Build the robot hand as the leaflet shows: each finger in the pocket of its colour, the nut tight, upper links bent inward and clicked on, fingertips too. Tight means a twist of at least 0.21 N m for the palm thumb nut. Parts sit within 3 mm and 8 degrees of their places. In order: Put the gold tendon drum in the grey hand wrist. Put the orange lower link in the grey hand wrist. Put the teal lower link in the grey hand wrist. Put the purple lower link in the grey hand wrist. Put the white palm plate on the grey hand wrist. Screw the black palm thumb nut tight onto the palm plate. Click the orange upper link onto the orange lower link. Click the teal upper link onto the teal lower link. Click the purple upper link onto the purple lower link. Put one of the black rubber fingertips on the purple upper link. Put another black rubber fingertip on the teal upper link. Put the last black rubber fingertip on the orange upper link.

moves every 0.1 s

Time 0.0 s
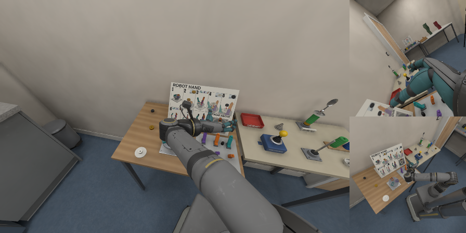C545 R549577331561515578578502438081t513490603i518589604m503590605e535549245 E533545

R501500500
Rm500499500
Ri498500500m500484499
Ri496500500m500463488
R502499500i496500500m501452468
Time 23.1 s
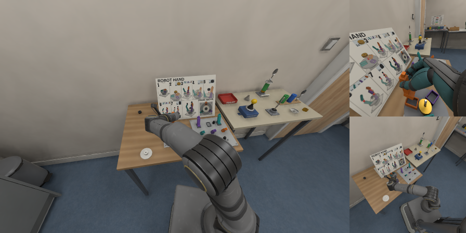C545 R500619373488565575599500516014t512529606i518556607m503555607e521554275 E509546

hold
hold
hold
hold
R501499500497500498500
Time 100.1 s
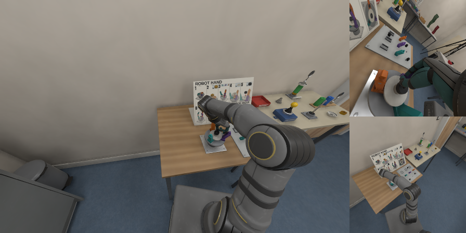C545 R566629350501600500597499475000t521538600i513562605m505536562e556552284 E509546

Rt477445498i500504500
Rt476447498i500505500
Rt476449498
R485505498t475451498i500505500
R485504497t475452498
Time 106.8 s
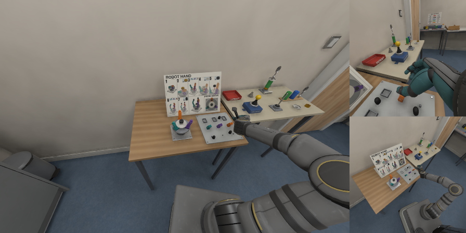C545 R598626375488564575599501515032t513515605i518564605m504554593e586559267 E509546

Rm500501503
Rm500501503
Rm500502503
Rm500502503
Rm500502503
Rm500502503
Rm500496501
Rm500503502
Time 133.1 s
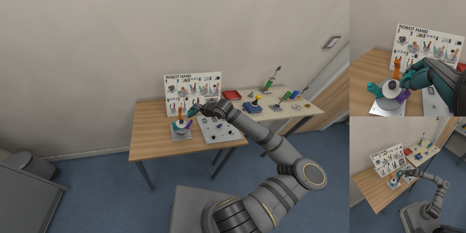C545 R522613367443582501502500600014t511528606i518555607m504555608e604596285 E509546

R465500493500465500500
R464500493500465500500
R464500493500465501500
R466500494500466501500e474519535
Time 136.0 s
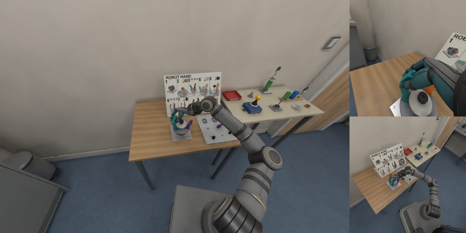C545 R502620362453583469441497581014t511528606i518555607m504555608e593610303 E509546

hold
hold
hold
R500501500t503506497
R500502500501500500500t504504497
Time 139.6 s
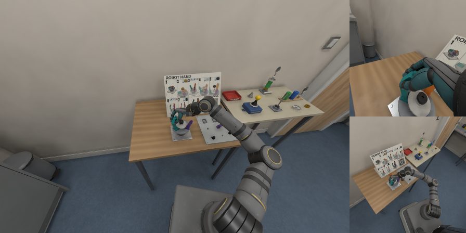C545 R502621361456585471440496580013t512528606i518554607m504554607e592610303 E509546

hold
hold
R501496500500500501500
hold
hold
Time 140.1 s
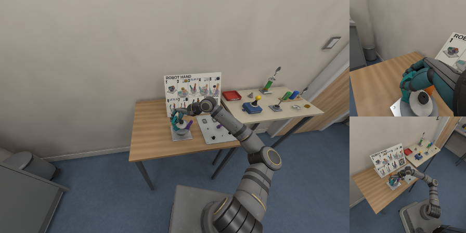C545 R502621361453583469441497581014t510528606i518554607m504554607e593611303 E509546

hold
Rt503491500i500511500m500511500
Rt507484500i499509500m500510499
Rt511483499
Rt505483498i500507499m500508500
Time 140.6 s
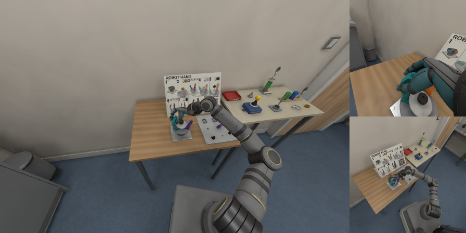C545 R502620362453583470442496581034t516516606i517562607m504562606e592611303 E509546

Rt498493498i501503499m500503500
Rt494500499m500501499
Rt495504501m500499499
Rt497505501
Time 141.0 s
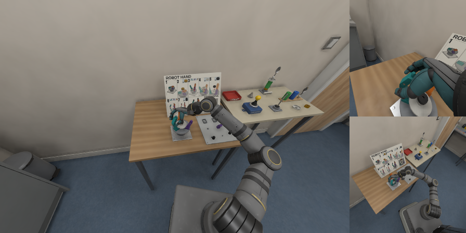C545 R502620362453583469441496581042t514511604i518565606m504565606e592611303 E509546

hold
hold
hold
R505491503
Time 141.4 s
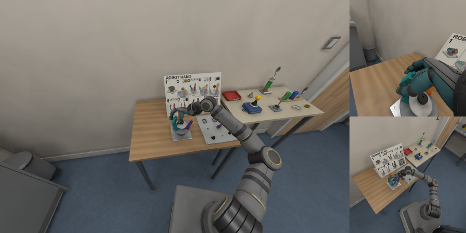C545 R502620362453583469441497581038t513514605i518565606m504565605e592611303 E509546

R511482506
R523470509502502501500
R535465509504504502500e508493492
R554472509506508503500e520502479
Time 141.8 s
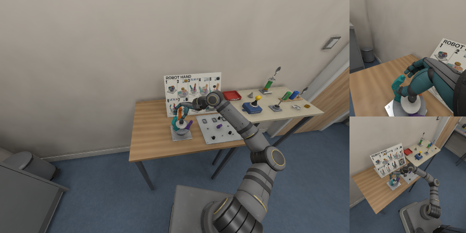C545 R510611364451583473444494582038t513514605i518565606m504565605e593608302 E509546

R570485509508510504500e527512469
R580495509510512504500e530520461
R584499509510513504500e527523460
R585499509511513504500e522522462
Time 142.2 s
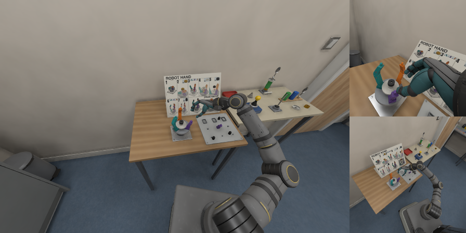C545 R535609368444582489456482588038t513514605i518565606m504565605e602613291 E509546

R585500509511513504500e520516460
R585501509511513505500e516512464
R584504509510514505500e513510466
R580515509510513504500e510512468
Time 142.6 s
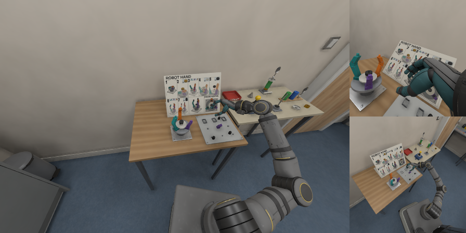C545 R562609372439579507471469591038t513514605i518565606m504565605e608618279 E509546

R574529509509512504500e508512468
R561548507508510503500e506514469
R548562505506508503500e504514471
R535567504505507502500e503510476
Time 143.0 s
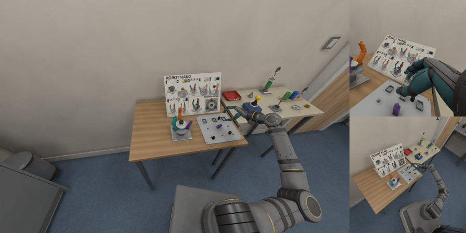C545 R581624375438575521482460590038t513514605i518565606m504565605e610623269 E509546

R525564503504505501500e502506482
R513552503e501503489
R504538503501502500500e501500496
R499522503
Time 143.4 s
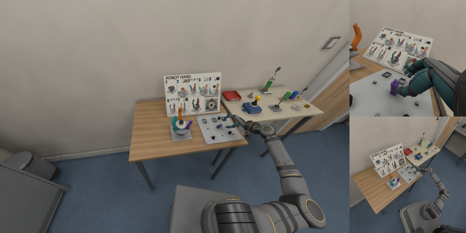C545 R586641376438574525486457589038t513514605i518565606m504565605e611624265 E509546

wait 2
R499501500
hold
R500500500
R497504502
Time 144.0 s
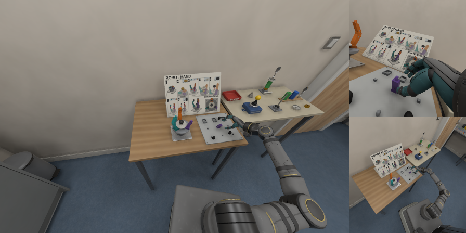C545 R586642376438574526486457589038t513514605i518565606m504565605e611624264 E509546

R491512504
R485519507
R482523507e498504504
R485520506e499500504
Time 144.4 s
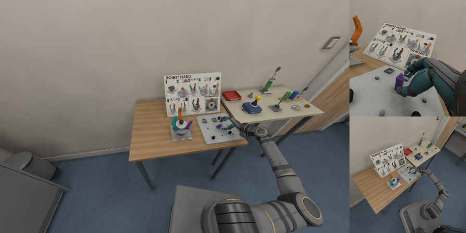C545 R582647378438574525486457589038t513514605i518565606m504565605e610626266 E509546

hold
R496505502
hold
hold
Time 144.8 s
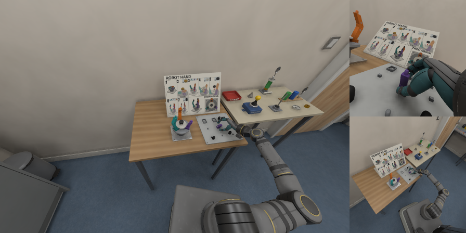C545 R580651379438574526486457589038t513514605i518565606m504565605e610626266 E509546

hold
Rt500512500i500495501m500494501
Rt499511500m499495501
Rt499511500m499495501
Rt500511499i500495500m500494501
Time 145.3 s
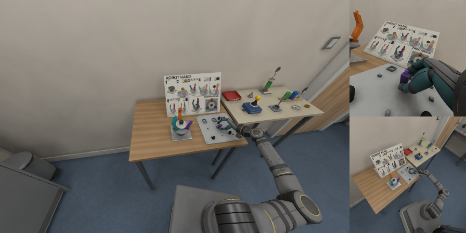C545 R580651379438574526486457589024t512524605i518560607m503560606e610626266 E509546

Ri500494500m500494500
Ri500494500m500493499
Ri500494500m500492498
Rt501505499i500493499m501492498
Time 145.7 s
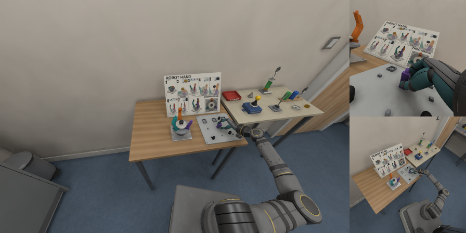C545 R580651379438574526486457589012t512530605i518555607m503554607e610626266 E509546

Rt501508498i499492498
Rt501512496
Rt501514496
Rt501516495
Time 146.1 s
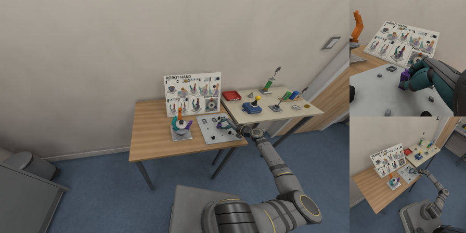C545 R580651379438574526486457589011t513529605i518553606m504552607e610626266 E509546

Rt500516495i500494499
hold
R499494500500501500500
R498484500500502500500
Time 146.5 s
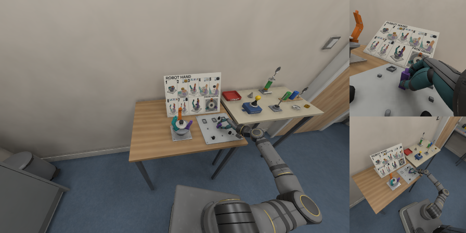C545 R580650379438574526486457589010t513531605i518554607m504553607e610625266 E509546

R492475500499508499500
R483472501498517500500
R474474503497523500500
R469477507496524501500
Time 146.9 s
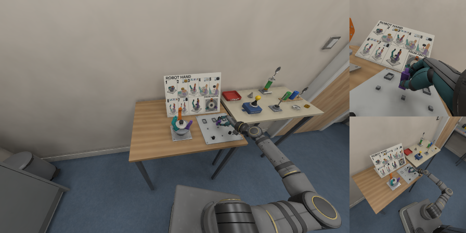C545 R575642380443575533499459591010t512531605i518554607m504554607e612612263 E509546

R468479510495522501500
R467478514494522501500
R467476518493523500500
R467472522492524499500
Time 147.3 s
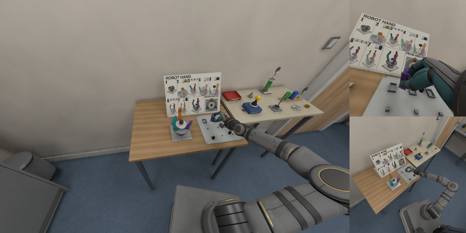C545 R564636383451577540522467592010t512531605i518554607m504554607e600575273 E509546

R470471522493523498500
R473471519495521497500
R475473516496519497500
R478476513496517497500
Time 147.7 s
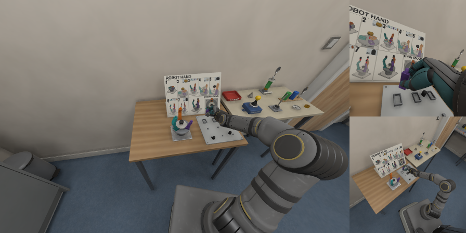C545 R556629390463582544543473586010t512531605i518554607m504554607e569554282 E509546

R480480510497516498500
R481482506497515498500
R482485504498514498500
R481485502499515497500
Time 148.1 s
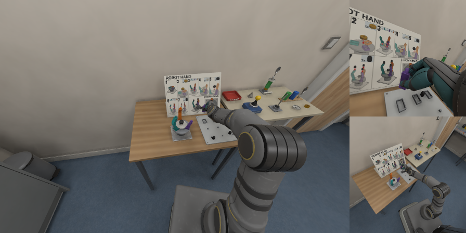C545 R550623392473584548558474578010t512531605i518554607m504554607e548551282 E509546

R479486498499518496500
R477487493500521495500
R475491484500527494500
R474494477501531493500
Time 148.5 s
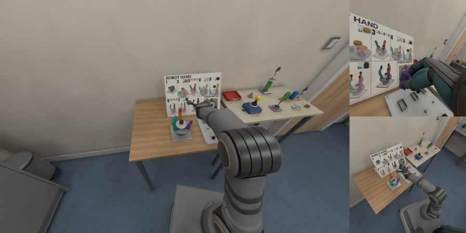C545 R544618391488584553573471562010t512531605i518554607m504554607e538550280 E509546

R474495470503534493500
R475496465505535493500
R477497463506536494500
R477497462507536494500
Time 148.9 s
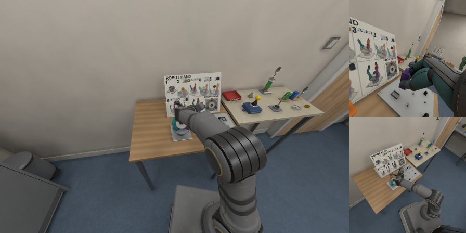C545 R537616381515581557589464528010t512531605i518554607m504554607e531552279 E509546

R477496464507536495500
R476495468506535496500
R476494475504533497500
R476494482503529498500
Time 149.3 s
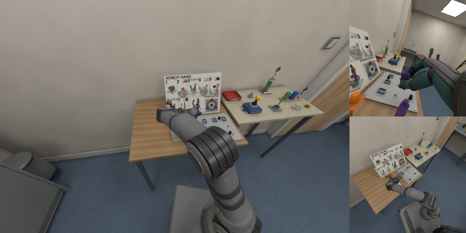C545 R531614369540576551591459489010t512531605i518554607m504554607e522557284 E509546

R480499489501523498500
R486505494500515499500
hold
R498504500500504500500
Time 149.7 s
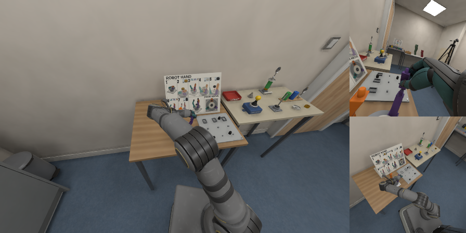C545 R526614366551575542586458470010t512531605i518554607m504554607e517563289 E509546

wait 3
R501500500
hold
hold
R502499500
hold
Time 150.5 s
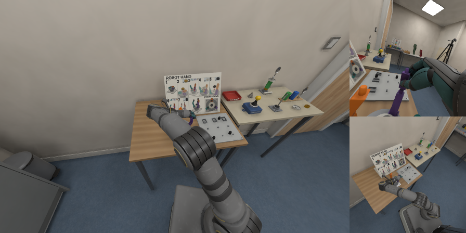C545 R526614366552574542585458469010t512531605i518554607m504554607e516564289 E509546

hold
hold
hold
R500501501500500498500
R499502501500501496500
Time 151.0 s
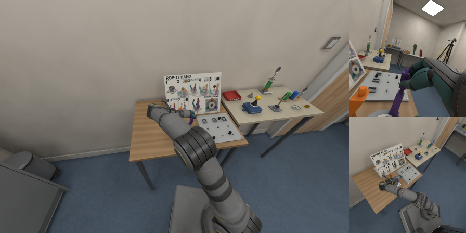C545 R526614366552574542585458469010t512531605i518554607m504554607e516564289 E509546

R498504501500502493500
R498505501499502492500
R499506500499502493500
R500506500
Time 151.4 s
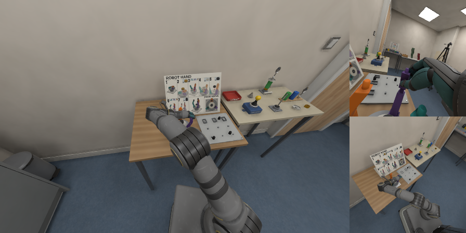C545 R525616366559570540581451467010t512531605i518554607m504554607e513568291 E509546

R501506500
R502505500
R502506500
R501506500
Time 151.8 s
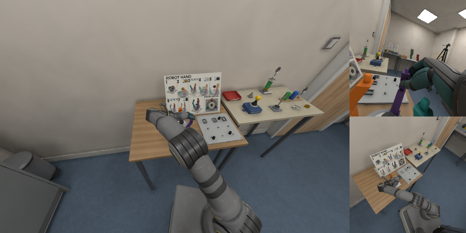C545 R525618366560569540580449467010t512531605i518554607m504554607e513569292 E509546

R501505500
hold
hold
hold
